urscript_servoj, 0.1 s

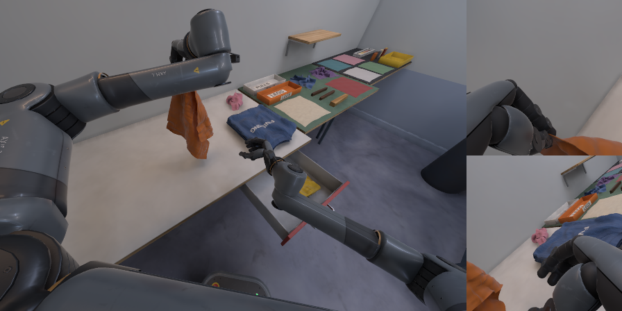R joints 24 44 -57 115 -17 -36 141, 558 27 990, 30 86 -41, 95 -33 0, 41, tips 17 18 123, 26 75 124, 6 76 124, -15 75 121. L joints 80 59 -64 106 34 -114 77, 638 252 1220, 12 47 -87, -77 -51 -38, 0, tips 15 -44 123, 24 -51 125, 6 -53 125, -13 -48 121. Torso joints 685. Base. Head 9 49. Camera 128 12 1438, 65 10 -75, 15 -99 0
servoj([0.4188, 0.7683, -0.9914, 2.0074, -0.2911, -0.6290, 2.4577]) # right
rq_move(147) # right
set_thumb([0.017, 0.018, 0.123]) # right
set_index([0.026, 0.075, 0.124]) # right
set_middle([0.006, 0.076, 0.124]) # right
set_ring([-0.015, 0.075, 0.121]) # right
servoj([1.3893, 1.0309, -1.1168, 1.8479, 0.5890, -1.9870, 1.3438]) # left
rq_move(255) # left
set_thumb([0.015, -0.044, 0.123]) # left
set_index([0.024, -0.051, 0.125]) # left
set_middle([0.006, -0.053, 0.125]) # left
set_ring([-0.013, -0.048, 0.121]) # left
set_torso([0.685])
set_base([0.000, 0.000, 0.0000])
set_head([0.1504, 0.8490])

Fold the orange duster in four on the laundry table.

servoj([0.4187, 0.7678, -0.9922, 2.0088, -0.2919, -0.6308, 2.4571]) # right
set_index([0.026, 0.076, 0.125]) # right
set_middle([0.006, 0.076, 0.125]) # right
servoj([1.4525, 1.0105, -1.2036, 1.8044, 0.6096, -2.0247, 1.3798]) # left
set_thumb([0.023, -0.080, 0.102]) # left
set_index([0.022, -0.026, 0.113]) # left
set_middle([0.006, -0.040, 0.118]) # left
